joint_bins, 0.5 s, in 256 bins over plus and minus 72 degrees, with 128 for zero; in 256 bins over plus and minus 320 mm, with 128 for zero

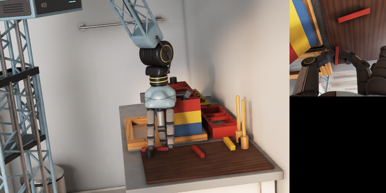R joints 40 77 32 109 -98 31 143, 590 -105 58, 0 -1 -100, 23 -97 1, 20, tips 0 -22 176, 30 125 157, 0 20 178, -30 123 158. Torso joints 819. Base. Camera 1042 -1423 537, -35 91 -24, 94 33 -9

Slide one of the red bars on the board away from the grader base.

127 132 126 125 125 127 131 33 128 128 128 128 128 128 128 128 128 128 128 128 128 128 128 128
